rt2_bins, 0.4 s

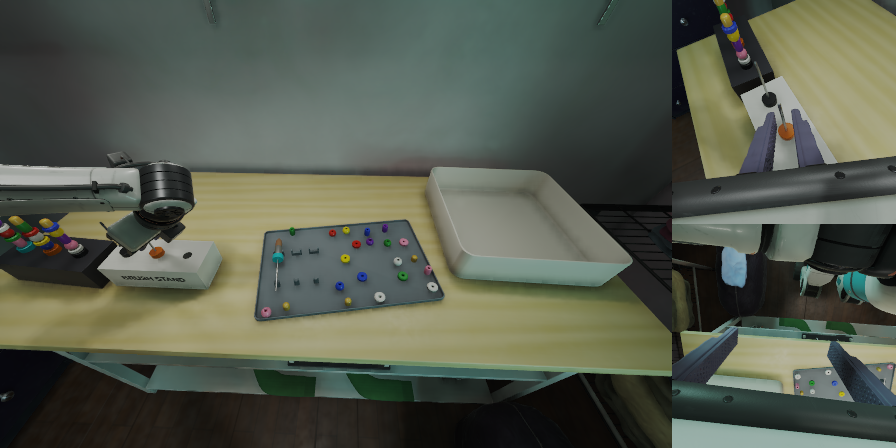R 201 -280 355, 0 0 -100, 0 100 0, 128. L 457 449 120, 21 68 -71, 96 -29 0, 22. Base. Camera 152 9 506, 71 8 -70, 11 -99 0

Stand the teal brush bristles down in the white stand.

0 128 128 128 128 128 128 0 128 121 183 122 122 134 211 128 128 128
